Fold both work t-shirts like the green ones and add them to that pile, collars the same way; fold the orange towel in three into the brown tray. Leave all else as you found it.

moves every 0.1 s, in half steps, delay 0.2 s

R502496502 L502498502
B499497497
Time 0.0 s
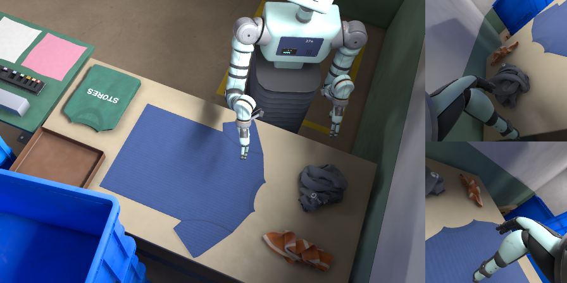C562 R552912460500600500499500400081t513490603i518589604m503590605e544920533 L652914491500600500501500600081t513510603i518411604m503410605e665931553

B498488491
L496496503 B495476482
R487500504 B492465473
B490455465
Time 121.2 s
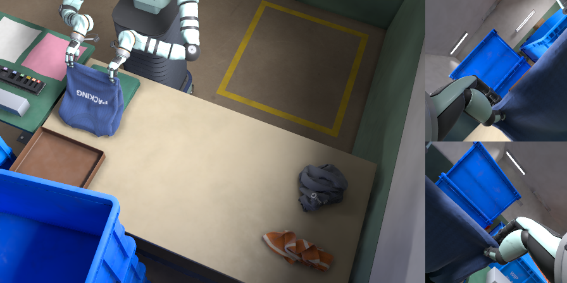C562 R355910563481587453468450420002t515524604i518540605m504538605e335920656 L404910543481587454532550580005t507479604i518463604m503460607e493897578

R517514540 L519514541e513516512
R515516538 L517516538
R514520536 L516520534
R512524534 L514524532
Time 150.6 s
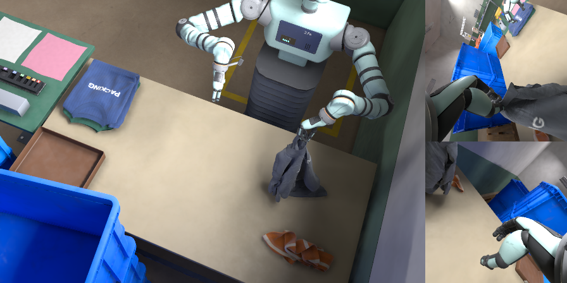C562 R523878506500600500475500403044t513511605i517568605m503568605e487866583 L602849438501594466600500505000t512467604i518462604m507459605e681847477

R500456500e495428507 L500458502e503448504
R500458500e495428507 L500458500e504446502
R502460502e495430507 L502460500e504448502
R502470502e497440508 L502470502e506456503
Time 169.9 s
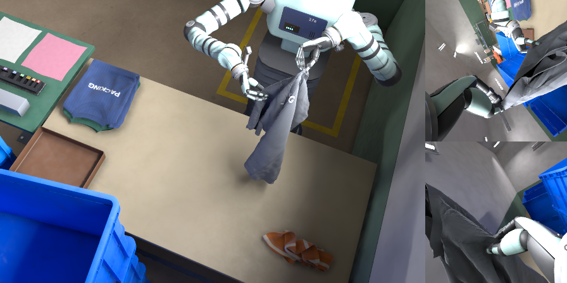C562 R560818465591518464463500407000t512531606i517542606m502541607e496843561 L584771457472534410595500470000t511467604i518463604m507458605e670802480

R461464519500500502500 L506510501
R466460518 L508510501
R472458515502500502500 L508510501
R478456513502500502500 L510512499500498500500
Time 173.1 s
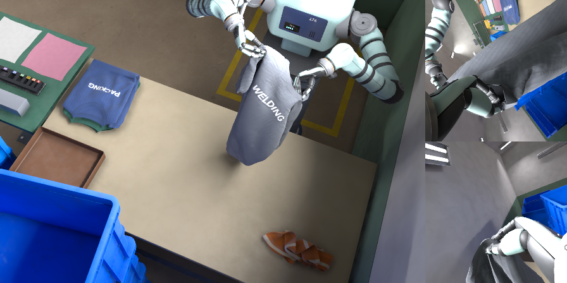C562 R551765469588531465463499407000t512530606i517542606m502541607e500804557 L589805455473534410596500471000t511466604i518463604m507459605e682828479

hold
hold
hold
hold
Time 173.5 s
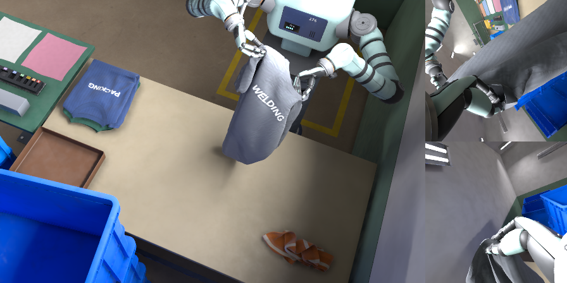C562 R551765469588531465463499407000t512530606i517542606m502541607e500804557 L589805455473534410596500471000t511466604i518463604m507459605e682828479

hold
hold
hold
hold
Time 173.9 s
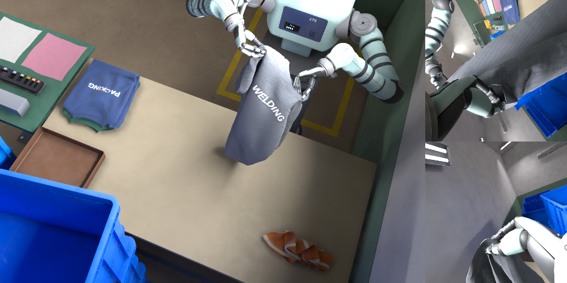C562 R551765469588531465463499407000t512530606i517542606m502541607e500804557 L589805455473534410596500471000t511466604i518463604m507459605e682828479

hold
hold
hold
hold
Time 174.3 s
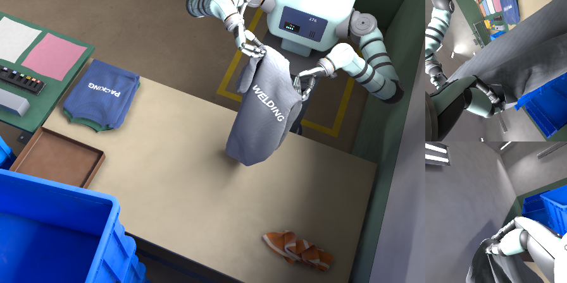C562 R551765469588531465463499407000t512530606i517542606m502541607e500804557 L589805455473534410596500471000t511466604i518463604m507459605e682828479

hold
L493504507502502498500
L482512512506502499500
L474520515510502497500
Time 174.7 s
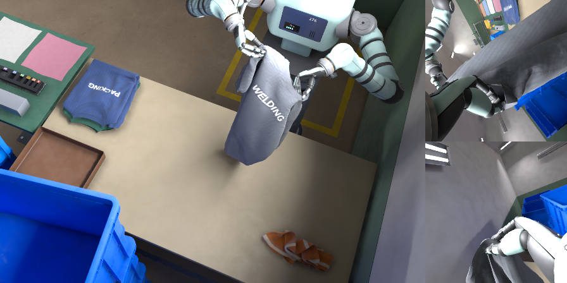C562 R551765469588531465463499407000t512530606i517542606m502541607e500804557 L589805455473534410596500471000t511466604i518463604m507459605e682828479

L470524518513504496500
L467526520513506496500
L469526520513506496500
L474522517510504497500
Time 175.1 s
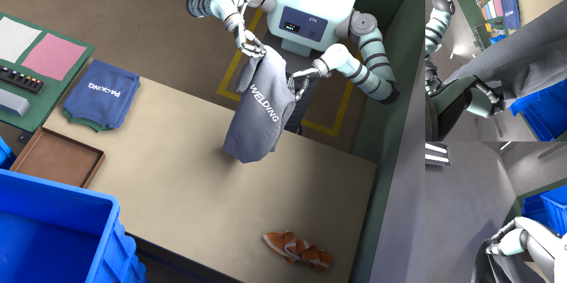C562 R551765469588531465463499407000t512530606i517542606m502541607e500803557 L582811458471542414595500468000t510466604i517463603m507459605e676828478

L480516514508502499500
L491508509506502499500
hold
hold
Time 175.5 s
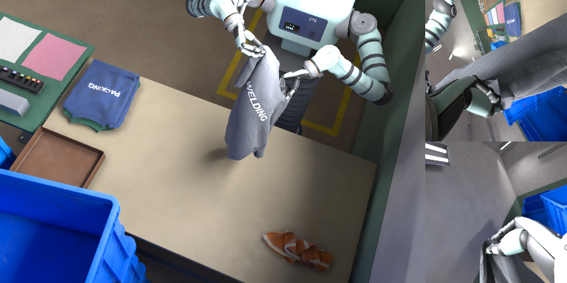C562 R551765469588531465463499407000t512530606i517542606m502541607e500803557 L577816460470549418594500466000t510466604i517464603m507459605e673829478

hold
hold
hold
hold
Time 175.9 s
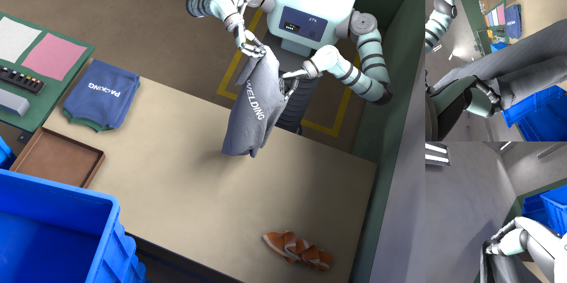C562 R551765469588531465463499407000t512530606i517542606m502541607e500804557 L576816461470550419594500466000t510466604i517464603m507459605e672829478

Lt506472486m497509495
Lt505482492i499506497m497503497
Lt503506500i502484503m498487501
Lt503523501i501470503m498472501
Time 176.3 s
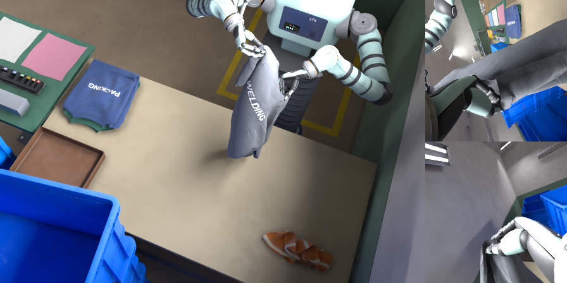C562 R551765469588531465463499407000t512530606i517542606m502541607e500804557 L576816461470550419594500465000t510466604i517464603m507459605e672829478

Lt503529500i501464501m498472500
Li499476499
Lt500512499
hold
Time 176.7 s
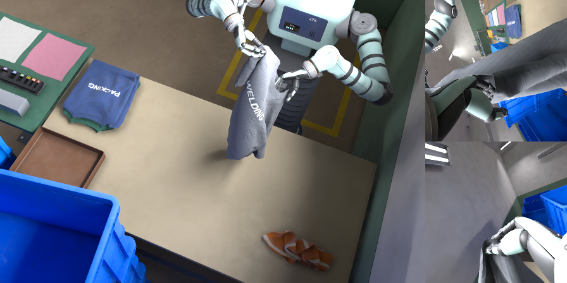C562 R551765469588531465463499407000t512530606i517542606m502541607e500804557 L576816461470550419594500465033t513482605i519438607m505436606e672829478

Lm500499500
hold
hold
hold
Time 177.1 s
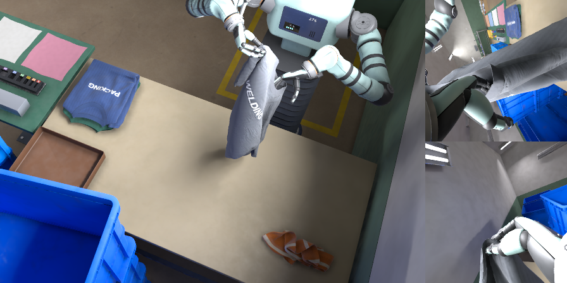C562 R551765469588531465463499407000t512530606i517542606m502541607e500804557 L576816461470550419594500465054t513494604i518427605m503427605e672829478

hold
hold
hold
hold
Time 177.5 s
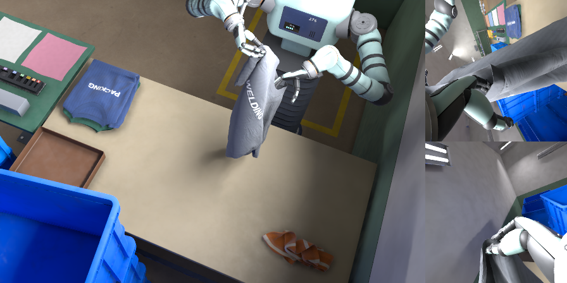C562 R551765469588531465463499407000t512530606i517542606m502541607e500804557 L576816461470550419594500465055t513494604i518427605m503427605e672829478

hold
hold
hold
hold
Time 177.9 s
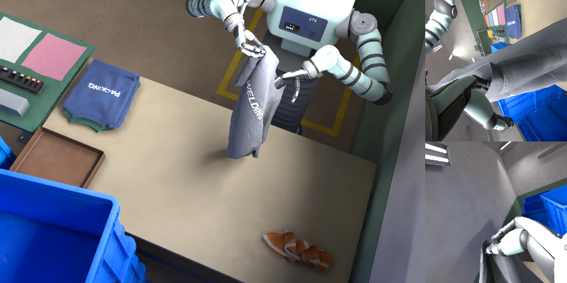C562 R551765469588531465463499407000t512530606i517542606m502541607e500804557 L576816461470550419594500465055t513494604i518427605m503427605e672829478

hold
L500496502
hold
hold
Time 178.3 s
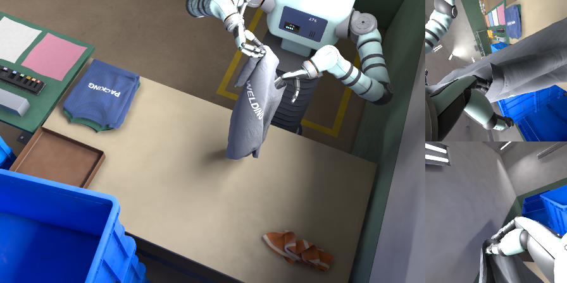C562 R551765469588531465463499407000t512530606i517542606m502541607e500804557 L576816461470550419594500465055t513494604i518427605m503427605e672829478

hold
hold
hold
hold
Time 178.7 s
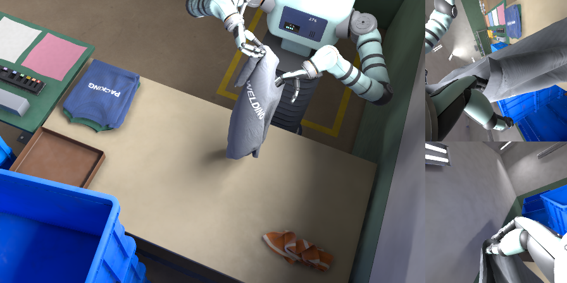C562 R551765469588531465463499407000t512530606i517542606m502541607e500804557 L576816461470550419594500465055t513494604i518427605m503427605e672829478

hold
hold
hold
L511488511
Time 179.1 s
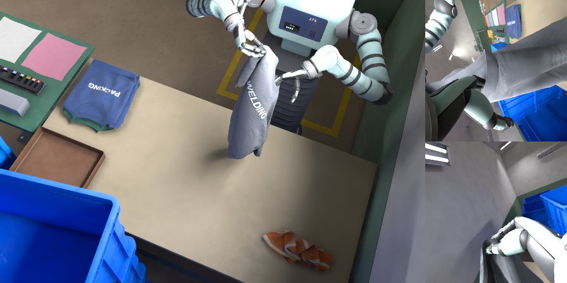C562 R551765469588531465463499407000t512530606i517542606m502541607e500804557 L576816461470550419594500465055t513494604i518427605m503427605e672829478

L522478519502500498500
L531472524506502497500
L539470529508504497500
L545472530508504497500
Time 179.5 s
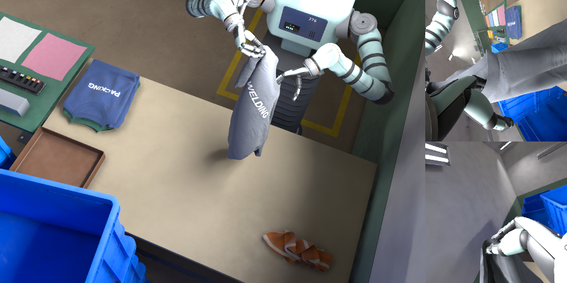C562 R551765469588531465463499407000t512530606i517542606m502541607e500804557 L578814462470551419594500465055t513494604i518427605m503427605e674827478

L553482527506504497500e539492507
L560502519500508500500e557520511
L565522512493512505500e570542519
L570540507489512505500e583564526
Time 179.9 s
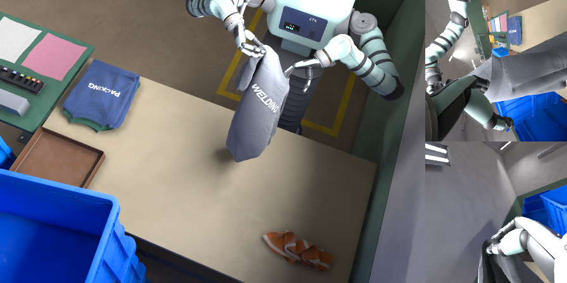C562 R551765470588531465463499407000t512530606i517542606m502541607e500804557 L588809468469556423593500463055t513494604i518427605m503427605e681822479

L572556503487512504500
L564566502489514507500
L554570503489514507500
L540570505489512505500
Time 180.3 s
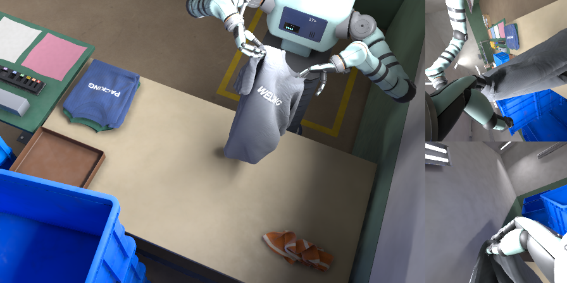C562 R551766469588531465463499407000t512530606i517542606m502541607e500804557 L602818470460549423589500454055t513494604i518427605m503427605e699834485

L525568507490512503500e532582552
R493494505500502498500 L517572506490512503500
L513576506491512505500i502502501
Ri498482490 L511578507491514505500i503503501
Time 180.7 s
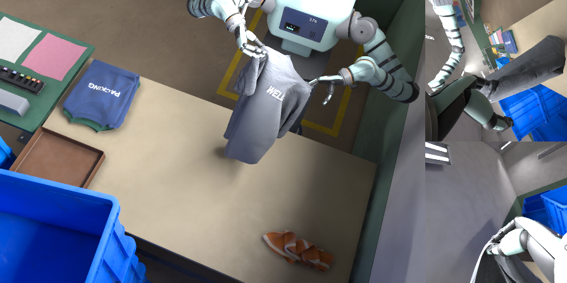C562 R552766469588531465463499407000t512530606i517542605m502541607e500804557 L611833471450541424584501445056t513494604i516425605m503427605e711852497

L511578507490514503500i505504501e511568560
R491486505t510538482 L509574505490512501500i504505501e505560555
Rt513538483 L507566505492512501500i505506501e504546549
Ri499492495 L505552505492512499500i506507501e503532539
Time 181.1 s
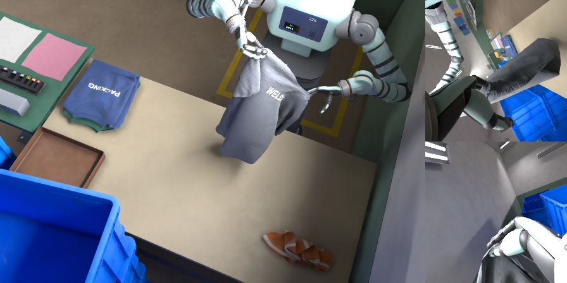C562 R552767469588531465463500407000t503530605i517533602m502542608e500804557 L613848471442535426579502439057t513494604i514424605m503427605e714868509

Ri500498499 L505542505490510499500
R485480506 L505530505i508508501m501500500
Rm503482489 Li508507501m501500500
Rt516531486 Li508507501
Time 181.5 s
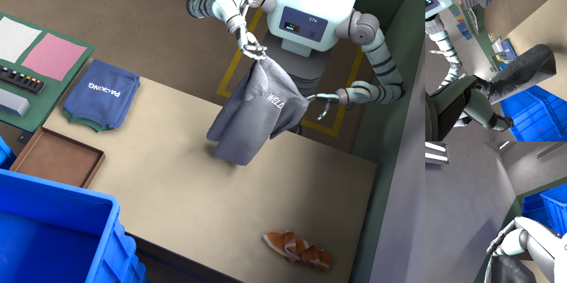C562 R552767469588531464463500407000t500536603i516524597m501546609e500804557 L613858471438532429576503435056t513494604i514426605m503427605e714876517

hold
Rm502479488 Li506506501
Rt513524487 Li502501500
Rt512523488i499496497 Li497496500
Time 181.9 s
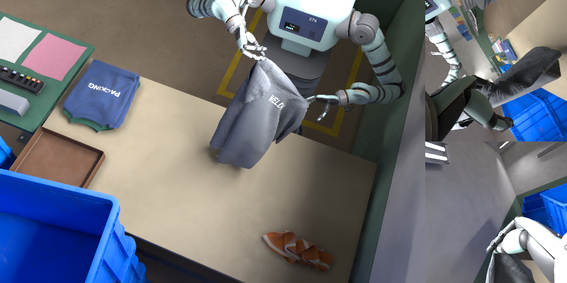C562 R551766469588530464463500407000t503545601i516526598m503547609e500804557 L614860471437531429575501434053t513494604i521431606m504427605e715876518

Li496495499
Rt509492503i502516507m500495496 Li496496499
hold
Li499499500
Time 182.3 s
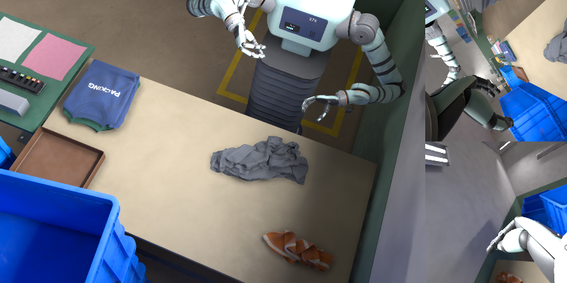C562 R551765469588530464462499407000t504545601i516526598m503547609e500804557 L614860472436530429574500433054t513494604i519429606m504427605e714876518

Rt507507498i500500501m501491495
Rt505509497i499496499
Rt505504499i500499500m501494496
Rt503497501i501503502m500496498
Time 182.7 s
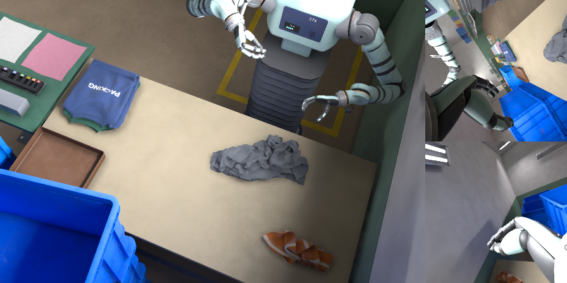C562 R551765469588530464462500407000t509540603i517538603m503546607e500804557 L614860472436530429574500433055t513494604i518427605m504427605e714876518

Rt503496501i501504501
hold
Rt503500500i501502501
Rt503501500i501501501
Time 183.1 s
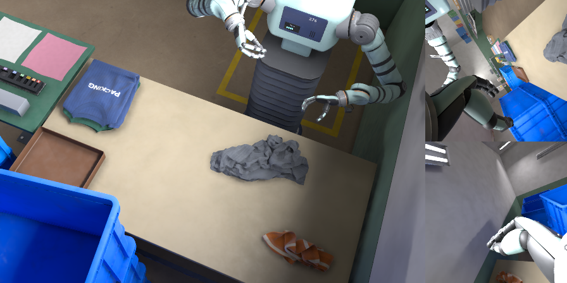C562 R551765469588530464462499407000t509540603i518538604m503546607e500804557 L614860472436530429574500433055t513494604i518427605m504427605e714876518

Rm500496498
Rt502498500i501503501m500497498
hold
hold
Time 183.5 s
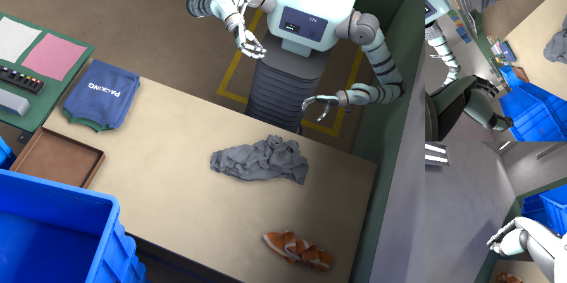C562 R551765469588530464462499407000t509540603i518539604m503546607e500804557 L614860472436530429574500433055t513494604i518427605m504427605e714876518

Rt502500500i500502500m500496498
Rt502502500i500501500
hold
Rt503501500i501503501
hold
Rt502500500m501497499
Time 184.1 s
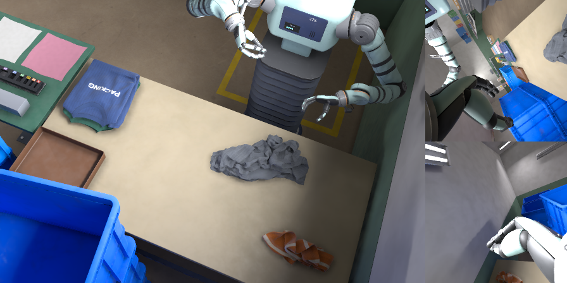C562 R551765469588530464462499407000t509538603i518538604m503545607e500804557 L614860472436530429574500433055t513494604i518427605m504427605e714876518

hold
Ri501503501
hold
hold
hold
hold
hold
hold
hold
hold
hold
hold
hold
hold
hold
hold
hold
hold
hold
hold
hold
hold
hold
hold
hold
hold
hold
hold
hold
hold
hold
hold
hold
hold
hold
hold
hold
hold
hold
hold
hold
hold
hold
hold
hold
hold
Rm500496498
hold
Ri500502501
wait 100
R500502504 L500502504e509492493
R500514504e502518496 L500514504e520486488
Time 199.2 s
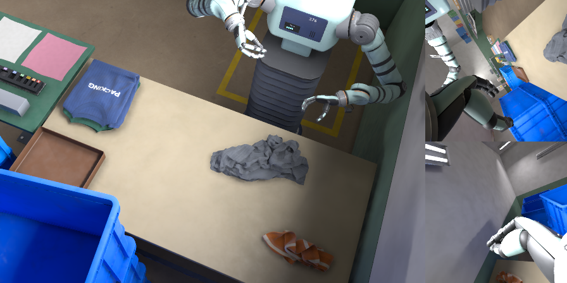C562 R551765469588530464462499407000t509539603i519539604m503545607e500804557 L614860472436530429574500433055t513494604i518427605m504427605e714876518

R500528502e503534494 L500528502e524494485
R500540502e500544496 L502540500e522504485
R500552502e496552498 L502550500e520514488
R500550502500498500500e496550498 L500550502e515518490
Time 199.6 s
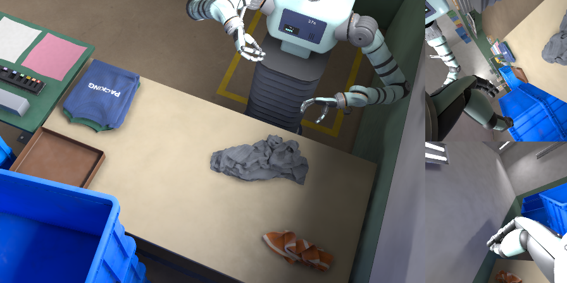C562 R551771469588530464462500407000t509539603i519539604m503545607e500808557 L613866472436530429574500433055t513494604i518427605m504427605e718875517

R500544502e499546496 L500544504e511518489
R500538504500500500500e499542496 L500538504e509520489
R500536504e499540496 L500536502e507520489
R500536504e497540496 L500536504e507520489
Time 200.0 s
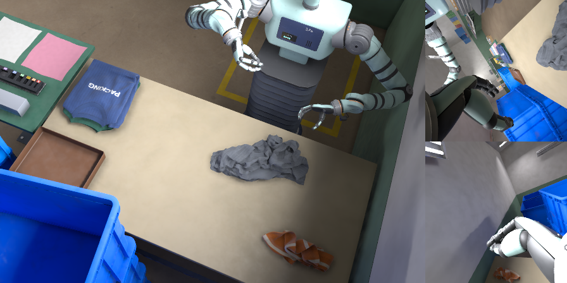C562 R551783469589531465463500407000t509539603i519539604m503545607e499819556 L614878471436531429575500433055t513494604i518427605m504427605e722879515

R501536504e497542494 L500536504e507518489
R501536504e497540494 L500536502e508514487
R501530504e497536494 L500530502e508508485
R501520506e499530494 L501520504e508500483
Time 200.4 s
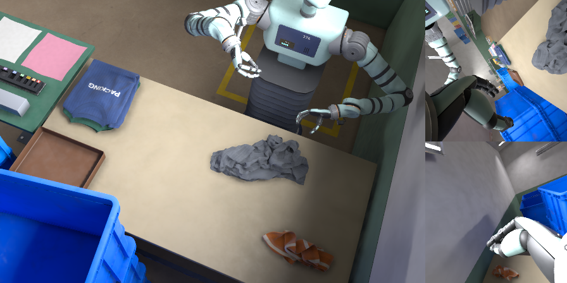C562 R551791469588531465463500407000t509539603i519539604m503545607e498828556 L613886472436530429574500433055t513494604i518427605m504427605e724883513

Le507488489
hold
hold
hold
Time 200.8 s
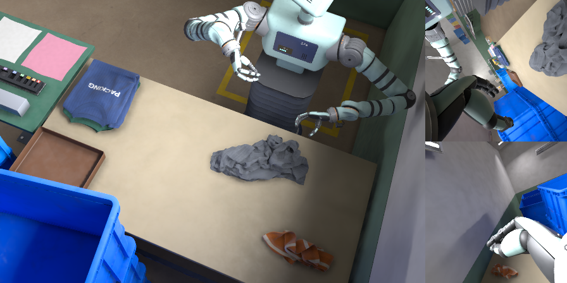C562 R551795469588531465463500407000t509539603i519539604m503545607e497834555 L614890471436530429574500433055t513494604i518427605m504427605e726883510

hold
hold
hold
hold
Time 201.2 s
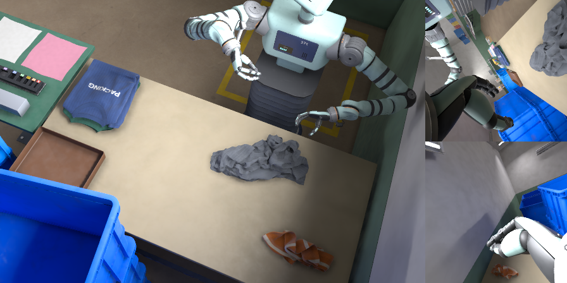C562 R551795470588531465463500407000t509539603i519539604m503545607e497834555 L614890472436530429574500433055t513494604i518427605m504427605e726882510

hold
hold
hold
R500498504
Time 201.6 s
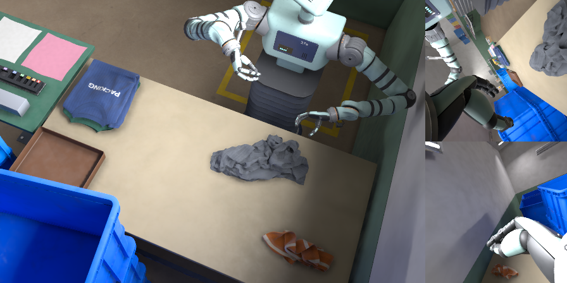C562 R551795469588531465463500407000t509539603i519539604m503545607e497834555 L614890472436530429574500433055t513494604i518427605m504427605e726882510

R500502504500500502500t502499501i501503501m500499499 L500498502502500498500t500494500i500505500m499505500
R501510504500498504500t502489502i501511503m500508501 L502498500504498497500
R501518506501496506500t502478502i502521503m500517500 L504498499506494497500t500494500i500505500m500505500
R501524508503496506500t501475501i501524501m500517499 L506496497506494497500t500498500i500501500m500501500
R503530510503494508500t501482500i500517499m501511499 L506496497509494495500t500489499i500507499m500503499
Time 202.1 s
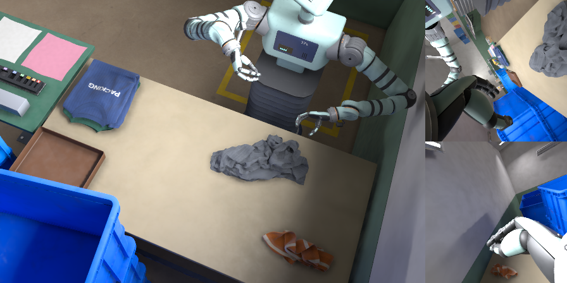C562 R551796470588532465464499407000t509537603i519542605m502546607e497834555 L614890471437532429575500434048t513491604i518431605m503430605e726882509

R505536511503492512500i498510498m501508499 L508498497511492491500t500499500i500501500m500501500
R505542511502492514500 L511498495513490492500t500491499i500507499m500504499
R506546513502490514500 L511498491515488492500t500503501i500499501m500501501
R508552513504490517500t501500500 L513498492517486490500i500499500m500501500
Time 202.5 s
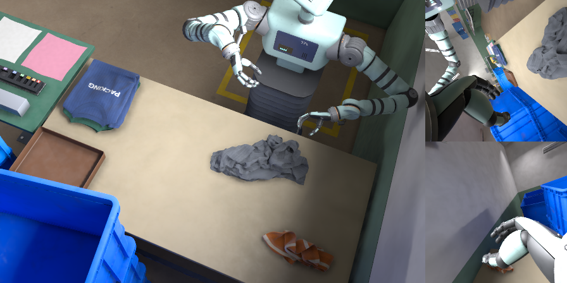C562 R552804471587539470468499405037t511514605i520564606m503563606e496837556 L616890470443540429578501438037t513484604i518436605m503433605e727879509

R510558513504490519500i499500500 L515500492520486488500
R512562516505488521500 L515500490520486488500i500499500
R512564518505486521500 L515502490520484488500
R512566518505486521500 L517504490522484489500
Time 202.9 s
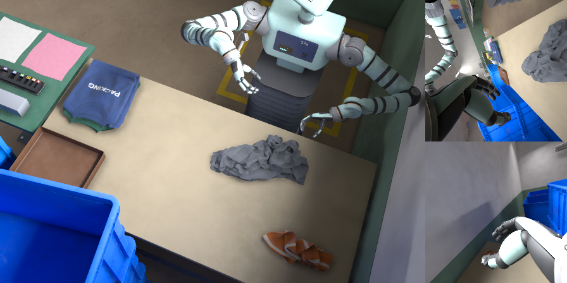C562 R554816474584550477475497403041t512513604i518566605m503566606e494841557 L619891468453553430584503446038t513486605i518435605m503435605e727873507

R514566518505488521500 L517504490522484489500
R516566518504488521500 L517504490522484487500
R516566518504488521500 L517504490520484486500
R516568518505486521500 L517504490520484488500
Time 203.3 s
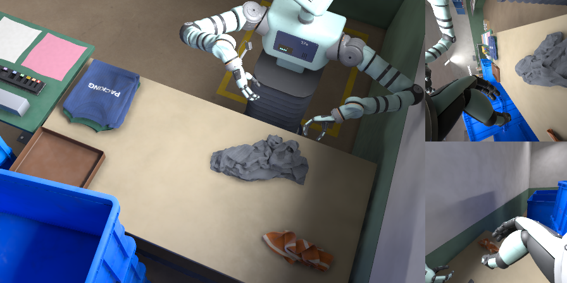C562 R557834478575565488486498401041t512513604i517566605m503566606e492847559 L624893465469570436591503459039t513486605i518435605m503435605e726866504

R516568518505486521500 L517504492522486489500
R518566518502486520500 L519506492521486491500
R520568519497484522500 L521508493519484496500
R520568519495482522500 L521510493518484498500
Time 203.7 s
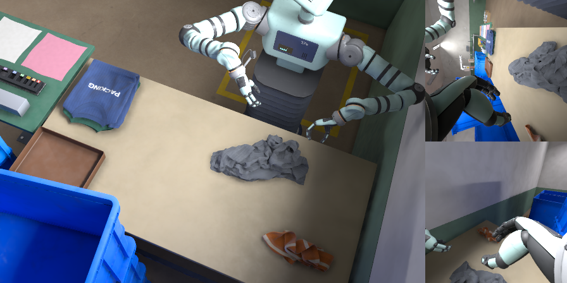C562 R560850481565576497496499400041t512513604i517566605m503566606e492851559 L628895463482582445595500470039t513486605i518435605m503435605e725862502

R522568521495482522500e503538494 L521512493520484498500
R524568521495482522500 L521514491520484498500
R526568519493480521500 L521516491518484498500
R528568520493480521500 L521518491518484498500
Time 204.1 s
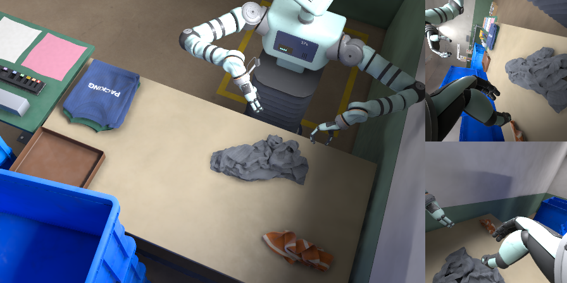C562 R564864485553585501508497400041t512513604i517566605m503566606e492857558 L632898461489589455598502481039t513486605i518435605m503435605e726861503

R530568520495482522500 L521518491518484500500
R532568520495482522500 L521520493518484500500
R532570520493482521500 L521522491518484498500
R532570520493482521500 L521524491518484498500
